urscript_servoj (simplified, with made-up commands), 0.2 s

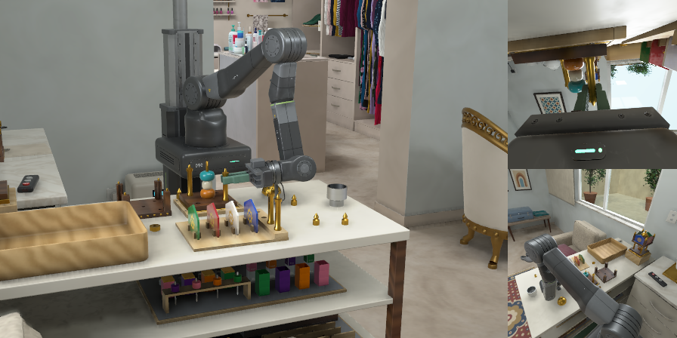R joints -14 72 92 -66 92 -13, 513 -123 87, -17 -98 -7, 98 -18 1, 13. Torso joints 490. Base. Camera 2105 -822 564, -87 43 -25, 44 90 0
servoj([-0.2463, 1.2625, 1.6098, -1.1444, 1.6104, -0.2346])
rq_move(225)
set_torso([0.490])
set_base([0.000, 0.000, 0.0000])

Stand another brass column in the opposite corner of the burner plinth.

servoj([-0.2465, 1.2634, 1.6075, -1.1416, 1.6031, -0.2433])
rq_move(186)
set_base([0.000, 0.000, 0.0001])
